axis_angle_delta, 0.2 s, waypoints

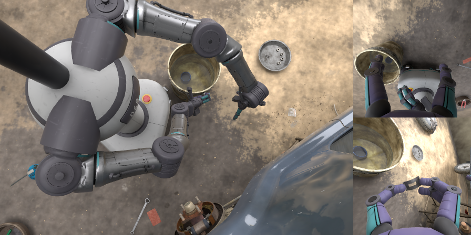R 309 144 418, 45 66 -60, 72 14 69, 18, tips 0 -15 83, 8 15 85, -8 13 84. L 432 122 475, 0 0 -100, 0 -100 0, 83, tips 0 50 96, 8 -49 97, -8 -49 97. Camera 239 -79 1272, -2 13 -99, 97 23 1

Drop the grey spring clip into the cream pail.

right position: -0.7 1.5 0.2; rotation: 0.21 0.05 0.98 4.6; gripper: 0.3; thumb: 0.0 0.2 -0.1; index: 0.0 -0.5 -0.2; middle: 0.0 0.0 0.0
left position: 0.0 0.0 0.0
